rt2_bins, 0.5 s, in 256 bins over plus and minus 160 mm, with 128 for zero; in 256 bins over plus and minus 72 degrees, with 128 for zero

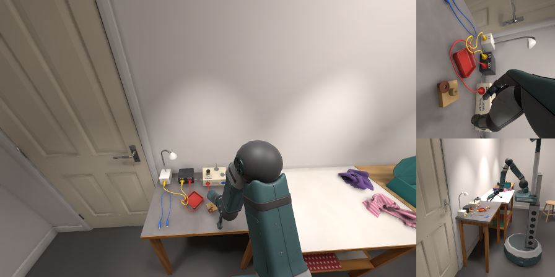R 507 86 104, 47 -33 -82, 68 73 10, 22, tips 15 21 124, 15 72 125, 6 43 74. Base. Camera 29 167 827, 84 -5 -54, -6 -100 0

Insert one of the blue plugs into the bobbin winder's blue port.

0 107 156 87 108 118 155 198 128 128 128 128 128 128 128 128 128 128 128 128
